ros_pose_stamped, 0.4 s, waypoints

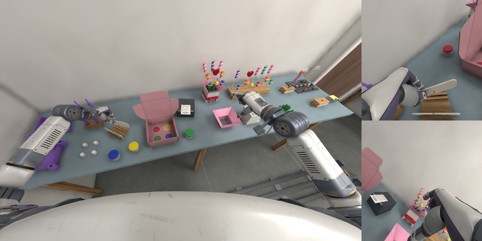R 521 -260 246, 55 26 -80, 72 35 61, 72, tips 15 -12 123, 16 105 124, 6 44 74, -10 40 66, -21 39 60. L 534 400 93, -5 -23 -97, -100 9 3, 0, tips 15 -41 124, 16 -54 126, 6 -44 68, -10 -40 61, -21 -40 55. Base. Head 0 54. Camera 123 0 667, 59 0 -81, 0 -100 0
right_pose: {position: {x: 0.5212, y: -0.2598, z: 0.2458}, orientation: {x: 0.503, y: 0.803, z: 0.271, w: 0.170}}
right_gripper: {position: 0.0720}
right_thumb: {thumb_x: 0.0151, thumb_y: -0.0123, thumb_z: 0.1230}
right_index: {index_x: 0.0156, index_y: 0.1055, index_z: 0.1238}
right_middle: {middle_x: 0.0061, middle_y: 0.0439, middle_z: 0.0741}
right_ring: {ring_x: -0.0101, ring_y: 0.0401, ring_z: 0.0662}
right_little: {little_x: -0.0215, little_y: 0.0386, little_z: 0.0601}
left_pose: {position: {x: 0.5345, y: 0.4002, z: 0.0926}, orientation: {x: 0.669, y: -0.734, z: 0.069, w: 0.095}}
left_gripper: {position: 0.0000}
left_thumb: {thumb_x: 0.0148, thumb_y: -0.0414, thumb_z: 0.1241}
left_index: {index_x: 0.0164, index_y: -0.0545, index_z: 0.1256}
left_middle: {middle_x: 0.0062, middle_y: -0.0438, middle_z: 0.0685}
left_ring: {ring_x: -0.0096, ring_y: -0.0404, ring_z: 0.0609}
left_little: {little_x: -0.0206, little_y: -0.0396, little_z: 0.0549}
base: {forward: 0.0000, left: 0.0000, turn_left: 0.000}
head: {pan: 0.002, tilt: 0.944}

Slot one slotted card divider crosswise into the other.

right_pose: {position: {x: 0.5209, y: -0.2600, z: 0.2458}, orientation: {x: 0.503, y: 0.803, z: 0.271, w: 0.170}}
right_gripper: {position: 0.0716}
right_thumb: {thumb_x: 0.0149, thumb_y: -0.0120, thumb_z: 0.1231}
right_index: {index_x: 0.0158, index_y: 0.1056, index_z: 0.1242}
right_middle: {middle_x: 0.0066, middle_y: 0.0432, middle_z: 0.0746}
right_ring: {ring_x: -0.0107, ring_y: 0.0398, ring_z: 0.0666}
right_little: {little_x: -0.0212, little_y: 0.0385, little_z: 0.0600}
left_pose: {position: {x: 0.5074, y: 0.3999, z: 0.1131}, orientation: {x: 0.818, y: -0.563, z: 0.091, w: 0.077}}
left_thumb: {thumb_x: 0.0166, thumb_y: -0.0501, thumb_z: 0.1211}
left_index: {index_x: 0.0180, index_y: -0.0448, index_z: 0.1215}
left_middle: {middle_x: 0.0062, middle_y: -0.0438, middle_z: 0.0641}
left_ring: {ring_x: -0.0096, ring_y: -0.0413, ring_z: 0.0566}
left_little: {little_x: -0.0208, little_y: -0.0401, little_z: 0.0526}
head: {pan: 0.004, tilt: 0.943}
